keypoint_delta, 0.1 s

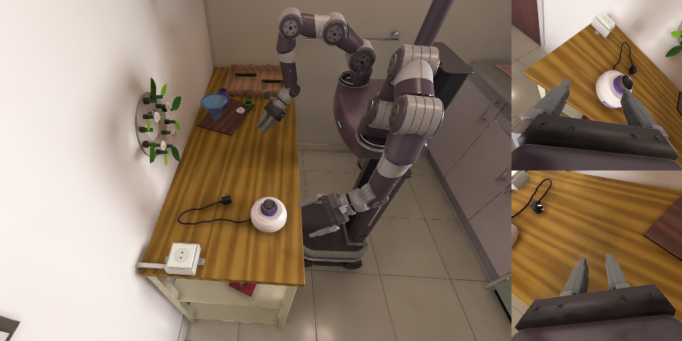R 19 777 970, -61 71 -36, -50 0 87, 34. L 166 752 444, -81 59 -3, -28 -34 90, 94. Base. Camera 897, -1 75 66, 100 1 0

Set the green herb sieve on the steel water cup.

R501500550484501517497501523 L500500500500500500500500500
